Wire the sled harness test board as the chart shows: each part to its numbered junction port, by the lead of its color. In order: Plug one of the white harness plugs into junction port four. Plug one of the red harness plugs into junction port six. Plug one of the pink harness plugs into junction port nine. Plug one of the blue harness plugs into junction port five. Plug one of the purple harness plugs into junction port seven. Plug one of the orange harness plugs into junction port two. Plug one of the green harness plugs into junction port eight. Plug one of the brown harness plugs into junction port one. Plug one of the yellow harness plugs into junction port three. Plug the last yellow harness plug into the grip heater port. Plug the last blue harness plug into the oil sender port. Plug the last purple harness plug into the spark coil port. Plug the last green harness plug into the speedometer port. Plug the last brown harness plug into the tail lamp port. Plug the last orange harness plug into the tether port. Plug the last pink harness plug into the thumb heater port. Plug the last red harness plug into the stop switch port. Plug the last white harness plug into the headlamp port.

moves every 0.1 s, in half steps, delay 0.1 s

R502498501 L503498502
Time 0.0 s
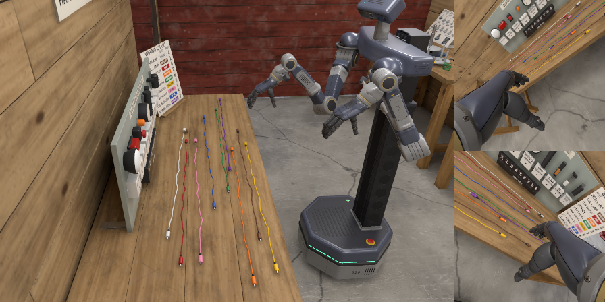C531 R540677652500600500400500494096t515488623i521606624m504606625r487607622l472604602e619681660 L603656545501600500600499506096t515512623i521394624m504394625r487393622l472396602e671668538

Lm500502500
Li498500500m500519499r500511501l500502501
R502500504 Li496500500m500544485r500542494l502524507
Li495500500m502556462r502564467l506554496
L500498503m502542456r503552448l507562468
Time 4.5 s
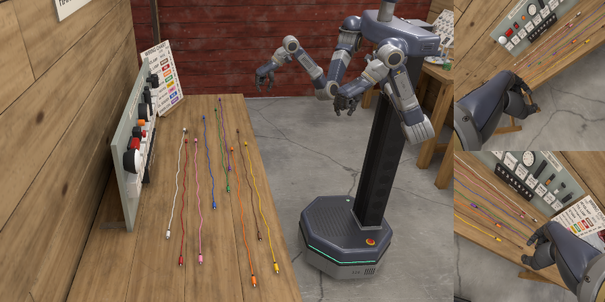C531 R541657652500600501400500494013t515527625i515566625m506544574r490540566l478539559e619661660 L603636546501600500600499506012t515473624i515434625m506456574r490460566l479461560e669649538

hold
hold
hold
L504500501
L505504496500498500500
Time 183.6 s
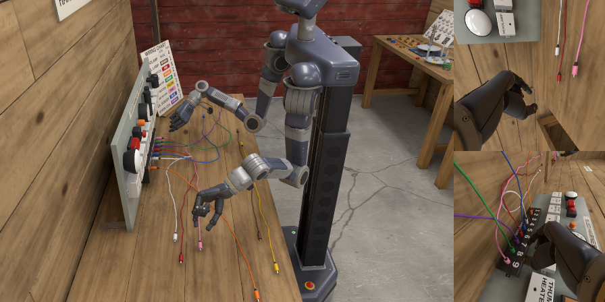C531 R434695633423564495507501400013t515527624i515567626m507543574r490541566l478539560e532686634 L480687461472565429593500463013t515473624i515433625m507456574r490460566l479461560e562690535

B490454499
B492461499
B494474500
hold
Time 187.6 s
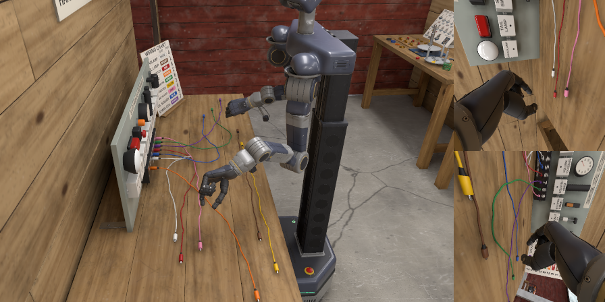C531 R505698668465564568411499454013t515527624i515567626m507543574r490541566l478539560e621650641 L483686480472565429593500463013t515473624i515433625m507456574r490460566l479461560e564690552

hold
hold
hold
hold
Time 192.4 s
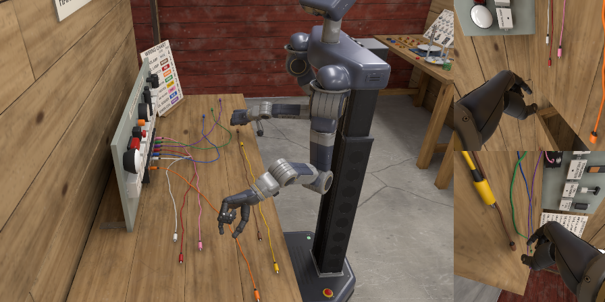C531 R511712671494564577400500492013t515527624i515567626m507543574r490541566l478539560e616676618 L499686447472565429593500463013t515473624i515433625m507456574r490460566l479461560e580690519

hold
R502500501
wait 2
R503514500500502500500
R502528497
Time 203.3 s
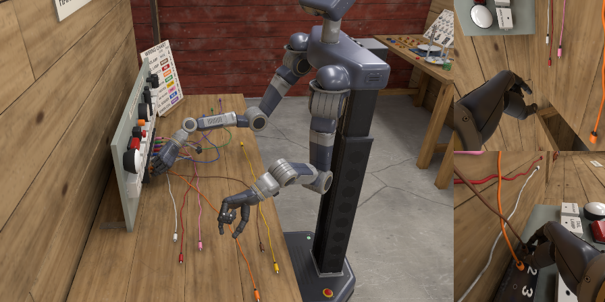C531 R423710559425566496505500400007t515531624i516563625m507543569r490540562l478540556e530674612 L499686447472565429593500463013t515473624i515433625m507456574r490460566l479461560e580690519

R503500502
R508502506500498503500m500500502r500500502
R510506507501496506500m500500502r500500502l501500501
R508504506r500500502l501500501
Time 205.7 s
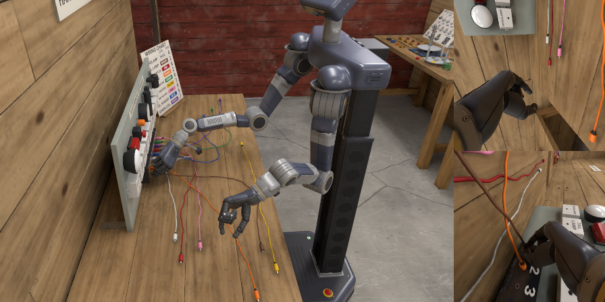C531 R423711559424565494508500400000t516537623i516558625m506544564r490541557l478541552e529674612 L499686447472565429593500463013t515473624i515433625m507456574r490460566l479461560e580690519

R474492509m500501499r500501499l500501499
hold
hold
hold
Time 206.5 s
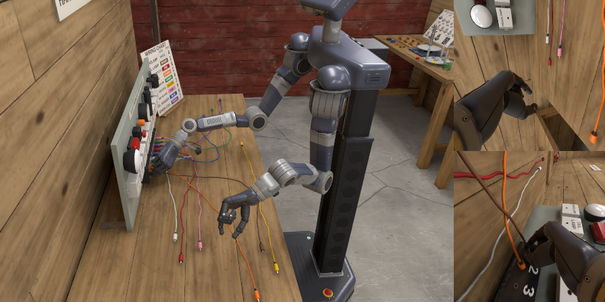C531 R422710559424564494507500400001t516536623i517559625m506545563r490543556l478542551e530674612 L498686447472565429593500463013t515473624i515433625m507456574r490460566l479461560e580690519

Rt501498500i500502500r500499500
R500498503t501497500i500503500
hold
hold
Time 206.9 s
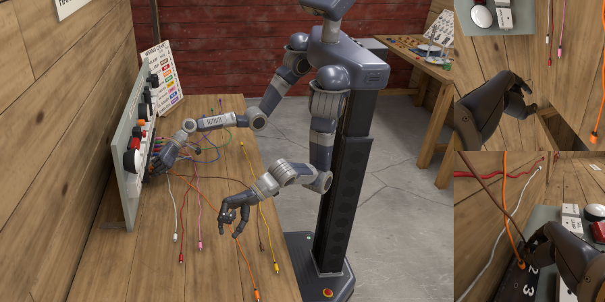C531 R422710559423564495507500400006t517533623i516563626m506545563r490542556l478542551e530675612 L499686447472565429593500463013t515473624i515433625m507456574r490460566l479461560e580690519

Rt500499500m500500501r500500501
Rt499499501i499500500m500501504r500499504l500500503
Rt499498501m500500505l501498505
Rt499498501i499500500m500499508r500499507l501497504
Rt499498501i499501500l501498504
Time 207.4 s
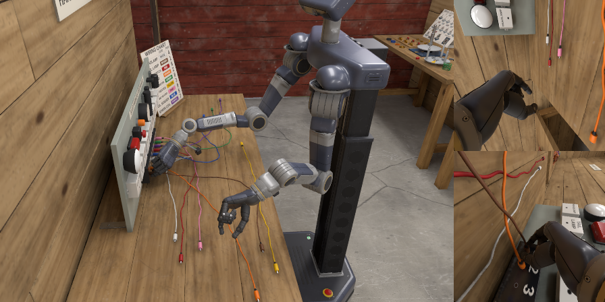C531 R422710559423564495507500400008t516531624i516563626m506545568r490541561l479540555e530675612 L499686447472565429593500463013t515473624i515433625m507456574r490460566l479461560e580690519

Rm500500502r500500504l500500502
R503496502t499499500m500500502l500500502
R510480502m500500502r500500502l500500502
R516464502t500499500i500501500
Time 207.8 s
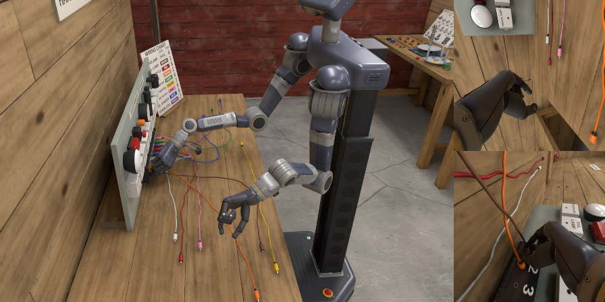C531 R423709559423564495507500400009t515530624i515564626m507544572r491540565l479539558e531675612 L499686447472565429593500463013t515473624i515433625m507456574r490460566l479461560e580690519

R513468502m500500502
R509484501t500499500
R503494502
hold
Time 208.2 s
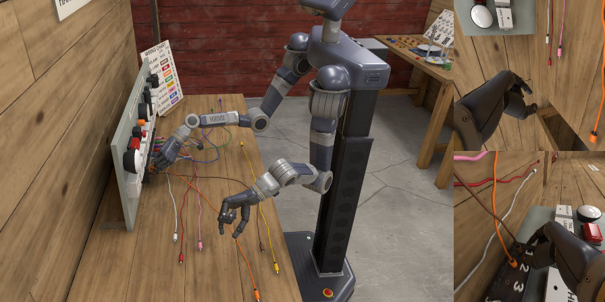C531 R425704559423564495507500400011t515529624i515565626m507544574r491540566l479539559e532676613 L499686447472565429593500463013t515473624i515433625m507456574r490460566l479461560e580690519

hold
R529480504500510500500t500499500i500501500
R557460506500520500500e555532495
R573454515500526500500t500499500
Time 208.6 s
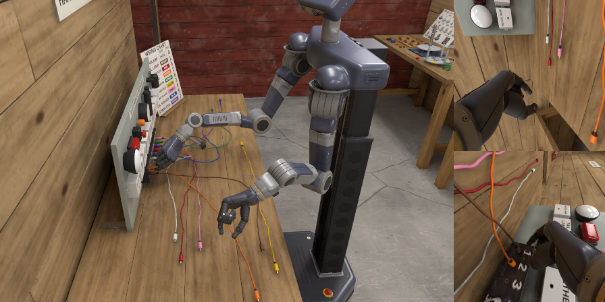C531 R430700560423564500500500400012t515528624i515566626m507544574r491540566l479539559e538680612 L498686447472565429593500463013t515473624i515433625m507456574r490460566l479461560e580690519

R577460530500530500500
R577474547500532500500
R575488560500532500500
R574494569500532500500
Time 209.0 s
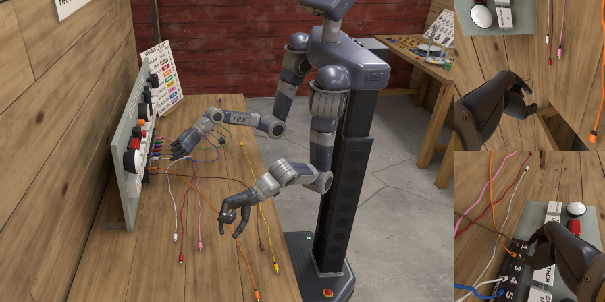C531 R447694570425564517477500403012t515528624i515566626m507544574r491540566l479539559e555687616 L499686447472565429593500463013t515473624i515433625m507456574r490460566l479461560e580690519

R574496572501534498500
R576498573501534498500
R575498570500532500500
R575498570502532501500
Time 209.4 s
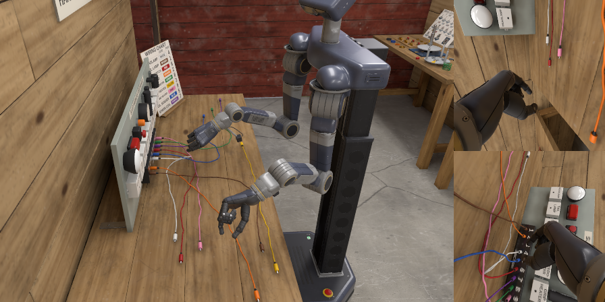C531 R464694585432564535454500411012t515527624i515566626m507544574r491540566l479539559e571690624 L499686447472565429593500463013t515473624i515433625m507456574r490460566l479461560e580690519

R574498572503532500500
R574502572501532498500
R573506571500532500500
R573508571500532500500
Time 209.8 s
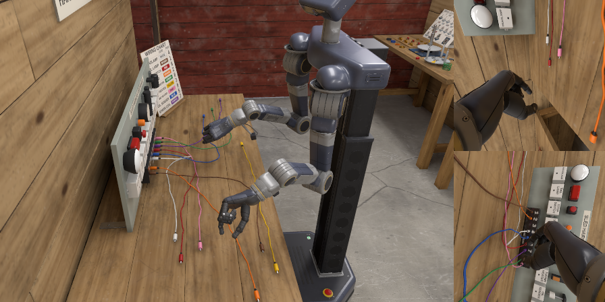C531 R480694601442564550435500424012t515527624i515566626m507544574r491540566l479539559e586688634 L499686447472565429593500463013t515473624i515433625m507456574r490460566l479461560e580690519

R574510572501534498500
R574512572501534498500
R573512571500532500500
R573512571500532500500
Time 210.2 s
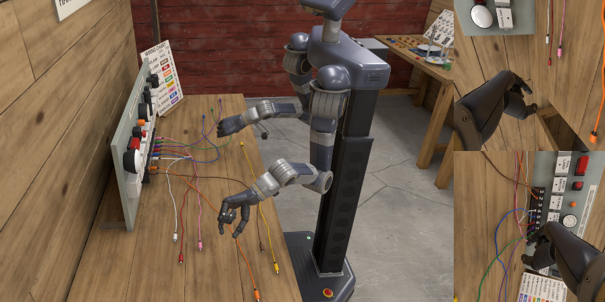C531 R497696617456565562418500442012t515527624i515566626m507544574r491540566l479539559e601682644 L499686447472565429593500463013t515473624i515433625m507456574r490460566l479461560e580690519

R573512571503532500500
R569516566503532500500e551460531
R561522560500532500500
R544534546500532500500
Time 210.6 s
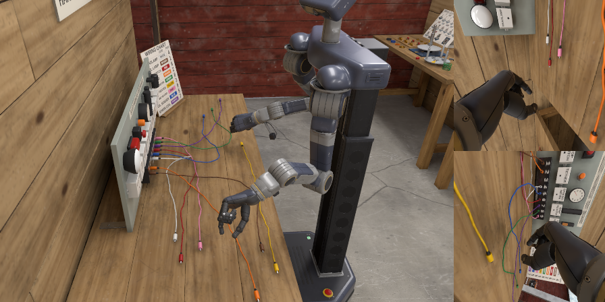C531 R512700632472564571407500463012t515527624i515566626m507544574r491540566l479539559e613673651 L499686447472564429593500463013t515473624i515433625m507456574r490460566l479461560e580690519

R526546528501532498500
R512552511501528498500
R502548501500522500500
R500530500500512500500
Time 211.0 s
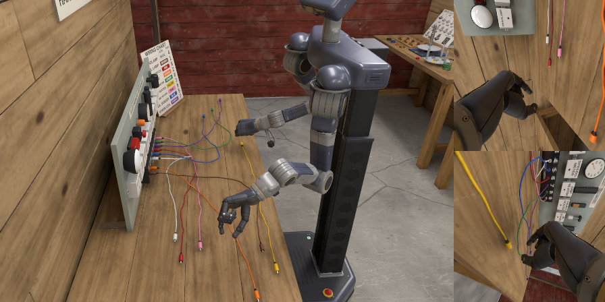C531 R516710636488564576401500484012t515527624i515566626m507544574r491540566l479539559e612676646 L499686447472565429593500463013t515473624i515433625m507456574r490460566l479461560e580690519

R500512500
R502502501500502500500
R502500501
hold
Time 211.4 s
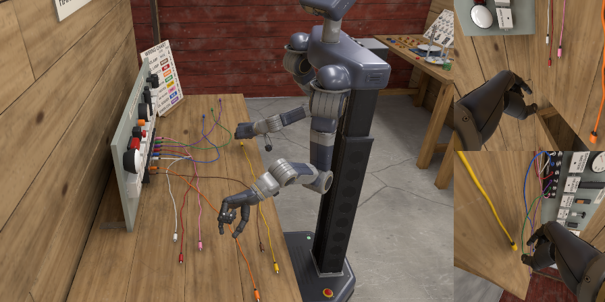C531 R516712636489564576401500486012t515527624i515566626m507544574r491540566l479539559e611677645 L499686447472565429593500463013t515473624i515433625m507456574r490460566l479461560e580690519

R502500501
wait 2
R502514501
R502528501
R502532501500498500500
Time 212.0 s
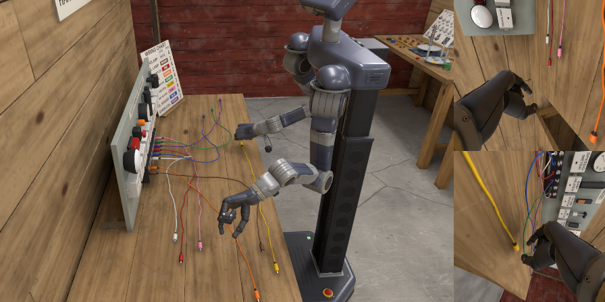C531 R516715636489564576401500486012t515527624i515566626m507544574r491540566l479539559e611677645 L499686447472565429593500463013t515473624i515433625m507456574r490460566l479461560e580690519

R502528501
R503522500
R503514500
R502506501
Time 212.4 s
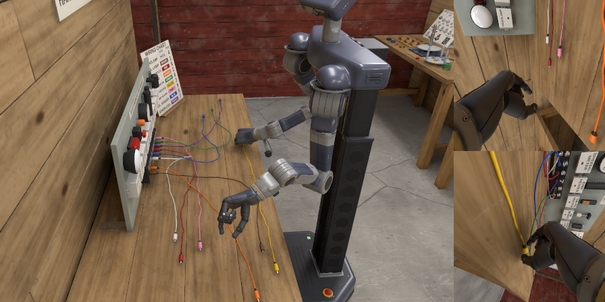C531 R516720636489564576401500485012t515527624i515566626m507544574r491540566l479539559e611676646 L499686447472565429593500463013t515473624i515433625m507456574r490460566l479461560e580690519

R502502501
hold
Rt500505500i500495500
Ri500494500
Rt500505500i500493500
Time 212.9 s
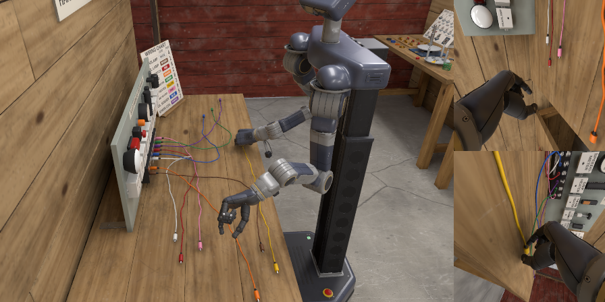C531 R516721636489564576401500485009t515529624i515564626m507544574r491540566l479539559e611676646 L499686447472565429593500463013t515473624i515433625m507456574r490460566l479461560e580690519

Rt500505500i501493500
Rt500505500i501493500
Rt500501500i500496499
Rt501506498i502491497m500500499r500500499
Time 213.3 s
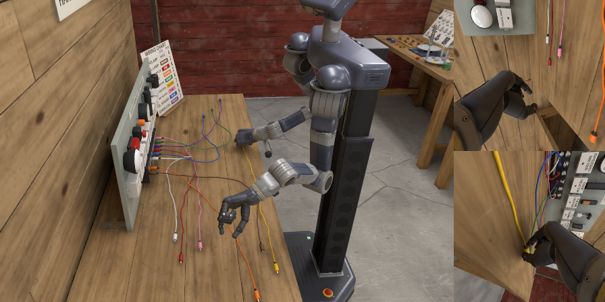C531 R516720636489564576401500485003t515533625i516559627m507544574r491540566l479539559e611676646 L499686447472565429593500463013t515473624i515433625m507456574r490460566l479461560e580690519

Rt502513495i503486494m500500497r500500497l500500497
Rt501510496i501491496l501500497
Rt501509497i501492497m500500497r500500497
Ri501491497m500500497r499500497l501501498
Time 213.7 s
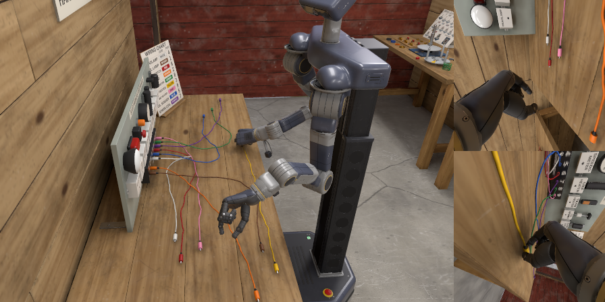C531 R516721636489564576401500485002t515534624i516557625m507544572r491540563l479539557e611676646 L499686447472565429593500463013t515473624i515433625m507456574r490460566l479461560e580690519

Rt501507498i501493498m500500497l500500498
Rm500500497r500500497l500500498
Rm500500497r500501497l500500498
Rm500500497l500501498
hold
R502496501m500500497r500501498l500501499
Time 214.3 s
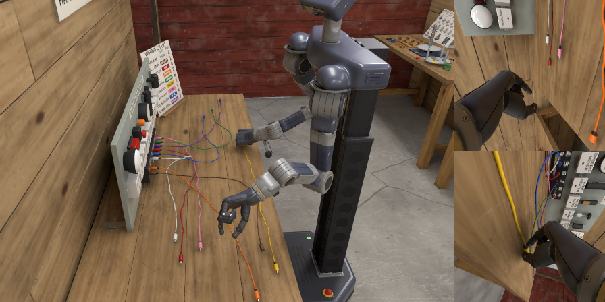C531 R516721636489564576401500485003t515533624i516558626m507544566r490541559l479540553e611676646 L499686447472565429593500463013t515473624i515433625m507456574r490460566l479461560e580690519

R502482501500496500500
R502462501500492500500
R501438498500482500500
R496428495500474500500
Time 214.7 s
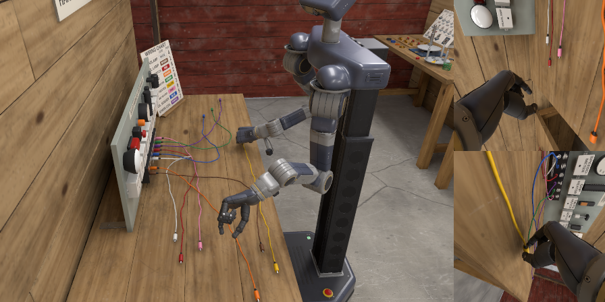C531 R516715636485564575402500481003t515533624i516558626m507544564r490542557l478541552e614674648 L499686447472565429593500463013t515473624i515433625m507456574r490460566l479461560e580690519

R480434486500470500500
R462448473500466500500
R443466460500464500500t501508498i501492497r500501500
R430480450499464502500t501509498i501490497l500500499
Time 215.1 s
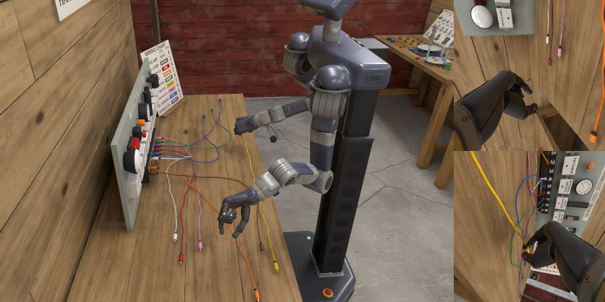C531 R509702631468564570410501457003t515533624i516558626m507544564r490542557l478541552e612675650 L499686447472564429593500463013t515473624i515433625m507456574r490460566l479461560e580690519

R422486447499466502500t502511497i502489496m500501499r499501499
R422488447500466500500t502513496i502487496l500501499
R422490447500464500500t502515495i503486494
R422490447499464502500t502516495i503484494
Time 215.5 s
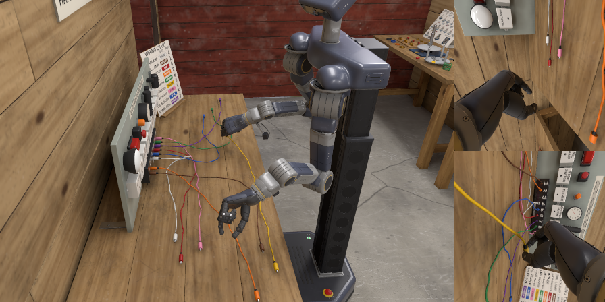C531 R491699619451564559424501435003t515534624i516557626m507545563r490543556l478542551e598684643 L499686447472565429593500463013t515473624i515433625m507456574r490460566l479461560e580690519

R422492447499464502500
R422494447500464500500
R422498447500464500500
R422504447500464500500
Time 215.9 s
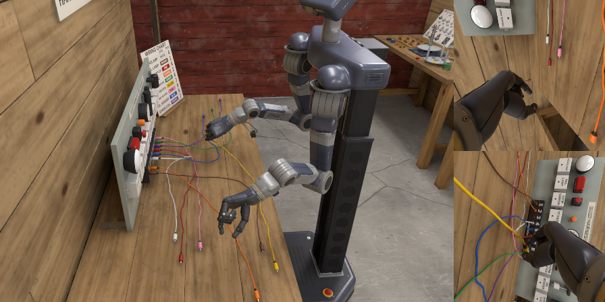C531 R472697606437564543444501417002t515534624i517557626m507545563r489543556l478542551e583689631 L499686447472565429593500463013t515473624i515433625m507456574r490460566l479461560e580690519

R421506449500464500500
R421504449500464500500
R421504449499464502500
R420506451497464500500
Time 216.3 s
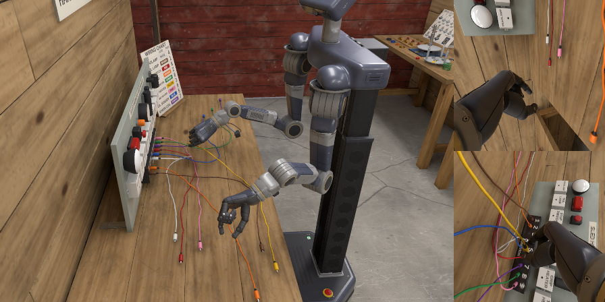C531 R454698594427564525469501405002t515534624i517557626m507545563r489543556l478542551e565689618 L499686447472565429593500463013t515473624i515433625m507456574r490460566l479461560e580690519

R421508452498464499500
R426510455500466500500e409470463
R434514466500468500500
R444516472500472500500
